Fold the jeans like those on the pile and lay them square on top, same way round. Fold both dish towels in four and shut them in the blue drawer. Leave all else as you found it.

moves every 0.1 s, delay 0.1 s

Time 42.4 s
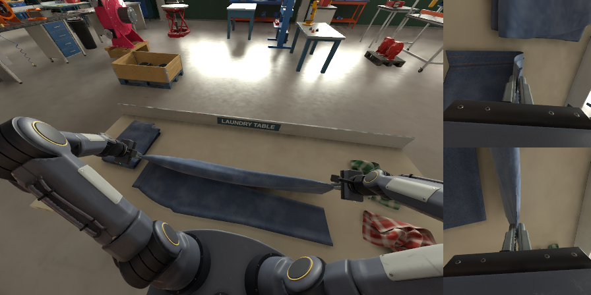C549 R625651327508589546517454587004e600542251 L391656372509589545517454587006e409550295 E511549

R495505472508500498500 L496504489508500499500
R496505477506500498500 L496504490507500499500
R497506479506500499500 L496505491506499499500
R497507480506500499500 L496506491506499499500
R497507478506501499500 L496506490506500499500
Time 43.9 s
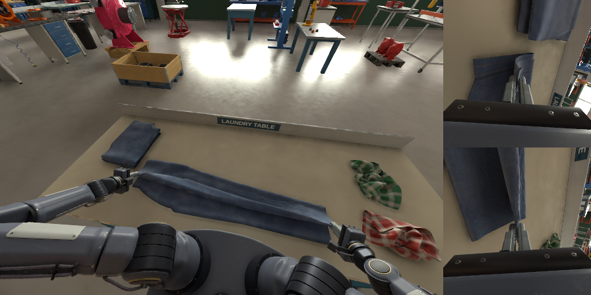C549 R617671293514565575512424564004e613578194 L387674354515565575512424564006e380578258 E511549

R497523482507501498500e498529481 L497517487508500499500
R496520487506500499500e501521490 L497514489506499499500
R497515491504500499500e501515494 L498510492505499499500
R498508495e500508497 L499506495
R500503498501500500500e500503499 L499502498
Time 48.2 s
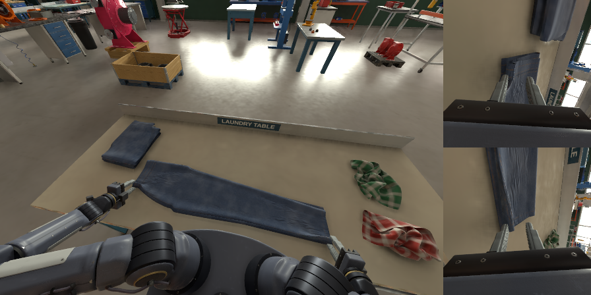C549 R614676280516558580512419557036e610571197 L384675342515558580512419557034e381582242 E511549

R501488497488505507500e495452547 L500486496487505507504
R502489500486506508500e490452552 L501486499486506508500
R502489502486506508504e484457551 L500487499486506508503
R502488504485506508500e479460549 L500486498485506508500
R502487507486506508503e476465545 L500485499486506508500
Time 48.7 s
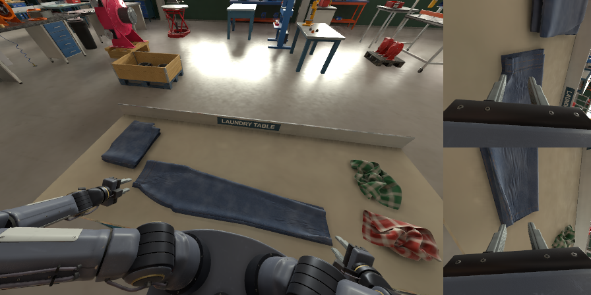C549 R614669278514576563527436572040e604548221 L384668339514576563527436572041e393557262 E511549

R503489509488505507500e478475535 L500487500488505507500
R503491509490504506500e481483526 L500490500490505505500
R503491509491504506500 L499490500490504505503
R503493510492504505500 L500492500492503504500
R504494509493504503500 L500493500494503504500
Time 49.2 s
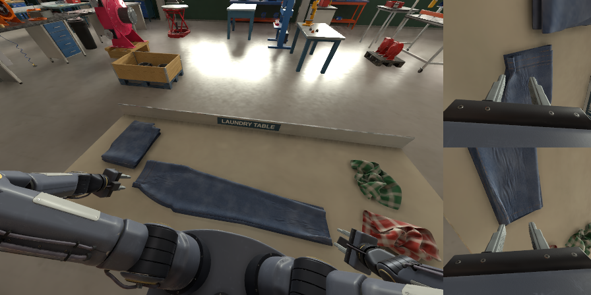C549 R615664283509588546539455580043e594539235 L384662339509589545539455580044e405547274 E511549

L500496500
R501498500 L500498500
hold
L500499499499500500500
hold
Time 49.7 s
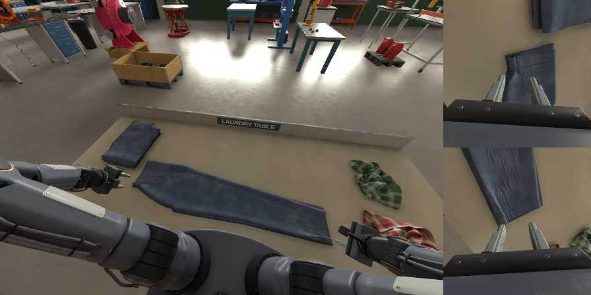C549 R616663285509591541542459581043e593538237 L384661339508591542542459581044e407546275 E511549

L501500500500500500500
R500500500 L501500499
hold
hold
R502500500500501500500
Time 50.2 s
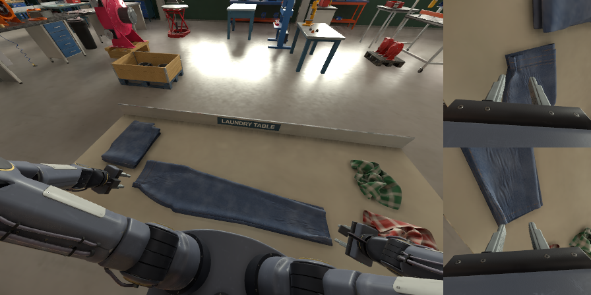C549 R616663285509591541542459581043e593538237 L384661339508591541542459581044e407546275 E511549

R505500501501503500500
R509500502501505500500
R512500503501508500500
R515501504501511500500
R517502504501513500500e507503505
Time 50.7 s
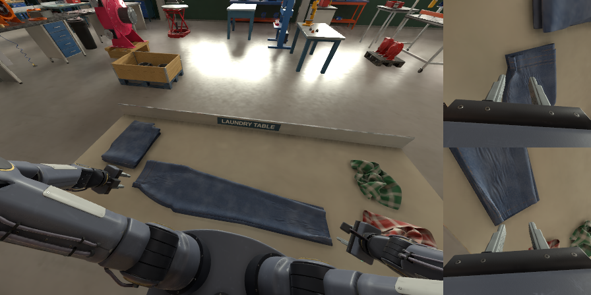C549 R621663286513590541551458575043e595539237 L384661339508591541542459581044e407546275 E511549

R520502504500515500500e507503508
R521503504499517500500e508504508
R521505502499519502500e510505507
R519507500498520503500e510506509
R517507499497520503500e510505511
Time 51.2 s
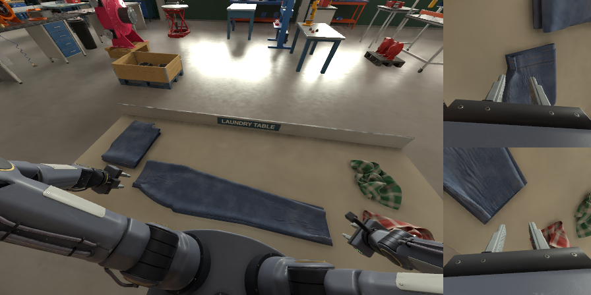C549 R631666288523591535572460556043e600541241 L384661339508591541542459581044e407546275 E511549

R513509498496521505500e509506513
R509510498495521506500e508506515
R504511498495521507500e507506517
R500510499495521508500e506505520
R496509500494520509500e505504521
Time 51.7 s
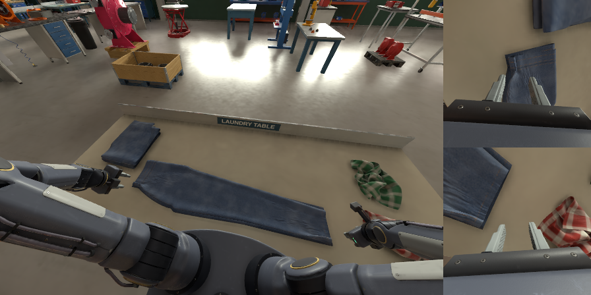C549 R635671288523596518592473529043e604544249 L384660339508591541542459581044e407546275 E511549

R491508502494519510500e504504521
R488507504495518510500e502504521
R485506507496517510500e500503521
R484504509496515510500e498503520
R484502510497513509500e497502518
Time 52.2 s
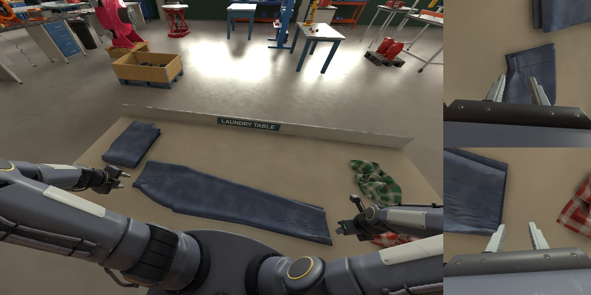C549 R629675290508600504600492500043e604546260 L384661339508591541542459581044e407546275 E511549

R484500511498511509500e496501517
R485499511499510508500e496501515
R487499511499508507500e496501513
R489499510500506505500e497501510
R491499508500505504500e497501508
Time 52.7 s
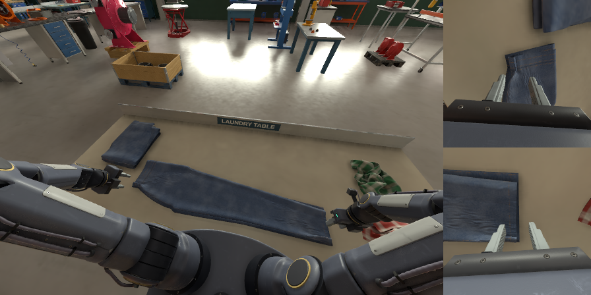C549 R622675296496600501599504484043e602547267 L384661339508591541542459581044e407546275 E511549

R494499505500503503500e498500505
Re499500502
hold
R500499499
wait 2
R500500499
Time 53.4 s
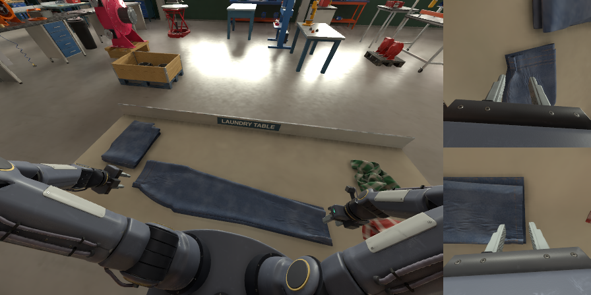C549 R620674298493600501598507482043e602547268 L384661339508591541542459581044e407546275 E511549

hold
hold
R500500500
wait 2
R500500499
R500501499500501500506
R500505499
R499511500500500500512
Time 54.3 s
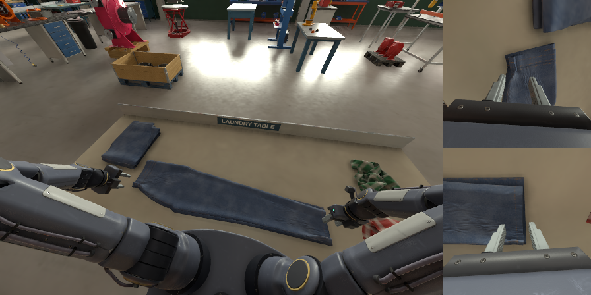C549 R620675298493600501598507481049e602547269 L384661339508591541542459581044e407546275 E511549

R499515500
R499515500501500500505
R499515501
R498514500
R499509500
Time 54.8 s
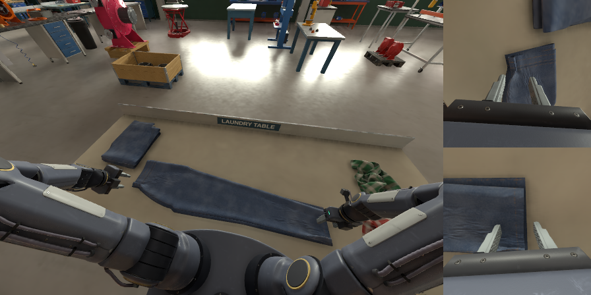C549 R619683299493600502598507481060e606552274 L384661339508591541542459581044e407546275 E511549

hold
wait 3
R500500499
R500501499
R500502499
R500502499
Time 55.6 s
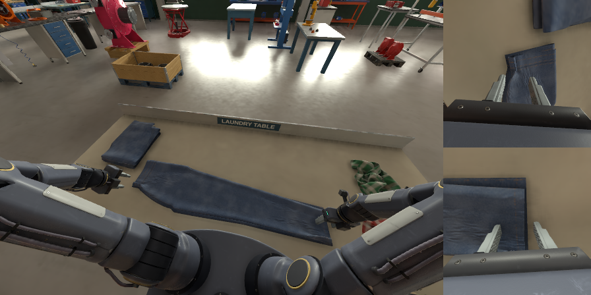C549 R619684299493600502598507481060e607553274 L384661339508591541542459581044e407546275 E511549

R500502499
hold
R500502500
R500502500
R499502499500500500494
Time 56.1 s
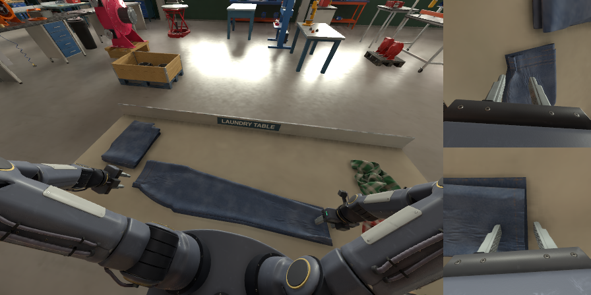C549 R619686299493600502598507481060e607554275 L384661339508591541542459581044e407546275 E511549

R499502499
R498502499500500500488
R497501500
R497500500500500500483
R497500500
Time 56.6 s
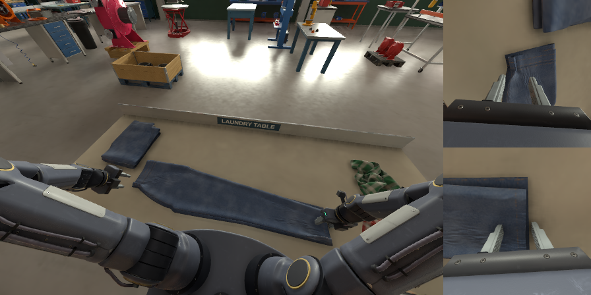C549 R618687299493600502598507481043e607555276 L384661339508591541542459581044e407546275 E511549

R497501499500500500493
R497501499
R497502499500500501494
R497502500
R498501500500500500493
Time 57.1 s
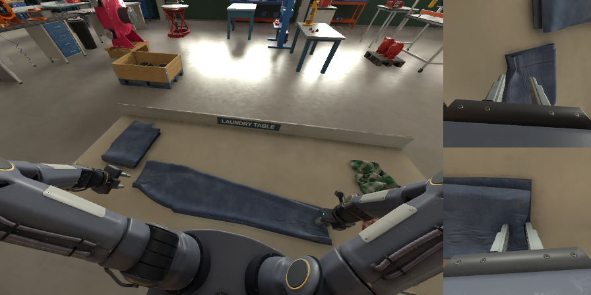C549 R617687299493600501598507481030e607555277 L384661339508591541542459581044e407546275 E511549

R497501500
R498501499500500500494
R497501499
R498502499500500500493
R497502500
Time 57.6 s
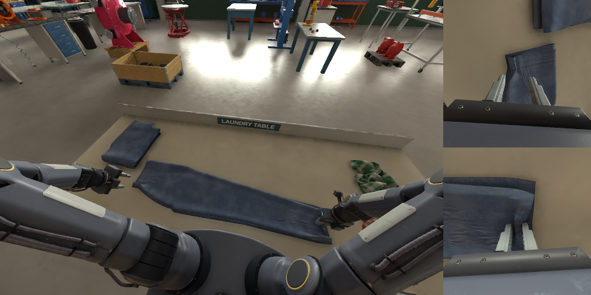C549 R615687300493600501598508481013e607555277 L384661339508591541542459581044e407546275 E511549

R498501500500500500495
R497501500
R497502500500500500494
R497502500500500500494
R497501499500500500495
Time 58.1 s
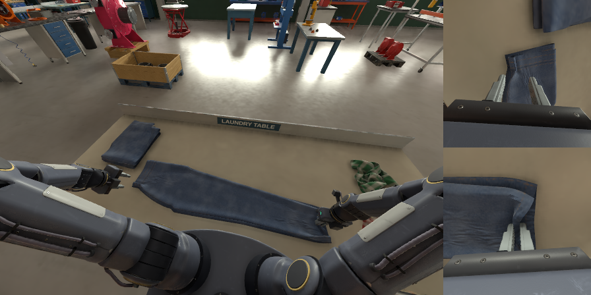C549 R614687300493600501598508481010e606555278 L384661339508591541542459581044e407546275 E511549

R498502499500501500495
R499502499500500500495
hold
hold
hold
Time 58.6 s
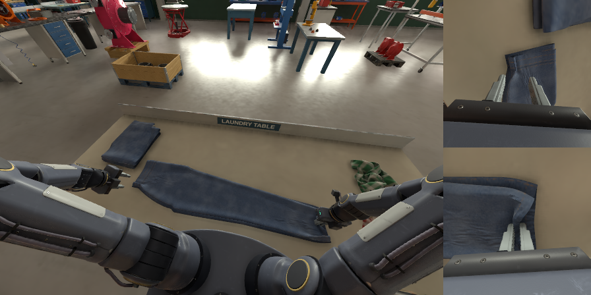C549 R614687300493600501598508481010e606555278 L384661339508591541542459581044e407546275 E511549

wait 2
R499496499
R498491500500500499500
R497486500500500498500
R496482500500500498500
R497479500500500498500
R497479499500500498500
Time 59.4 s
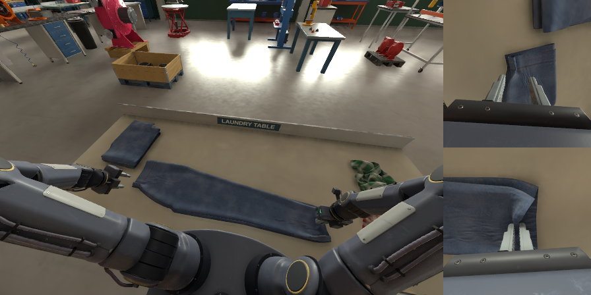C549 R613681300495600501598505481008e600549275 L384661339508591541542459581044e407546275 E511549

R498483499
R499488499500500499500
R500494499
hold
hold
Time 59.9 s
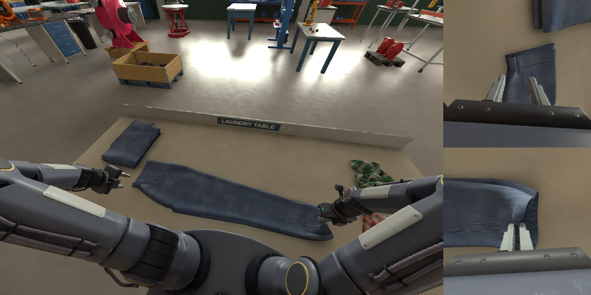C549 R612675300497600501598503481008e597545272 L384661339508591541542459581044e407546275 E511549

R496492500500500499500
R492484501499500498500
R487475503499500497500
R484471504499500496500
R480469503499500496500
